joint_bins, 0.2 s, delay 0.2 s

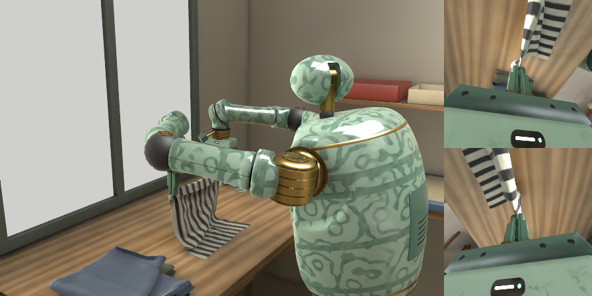R joints 104 35 -81 89 127 -119 2, 588 -187 193, 6 0 -100, 100 1 6, 2. L joints 113 19 -94 81 129 -107 7, 585 77 193, 5 0 -100, -100 -1 -5, 2. Torso joints 203. Base. Camera -304 1156 685, 53 -81 -25, -84 -55 -1

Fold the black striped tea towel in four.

131 130 128 131 131 127 130 0 131 129 128 131 130 127 130 0 128 128 128 128
